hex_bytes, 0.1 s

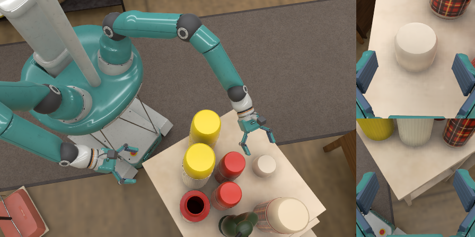R -154 936 193, 83 55 -4, -2 -5 -100, 96. L 301 1007 272, 40 44 -80, -90 0 -44, 96. Camera 1094, -1 93 37, 100 1 0

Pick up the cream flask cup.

7FA7FC8098008008000007CF8038C7800800800000
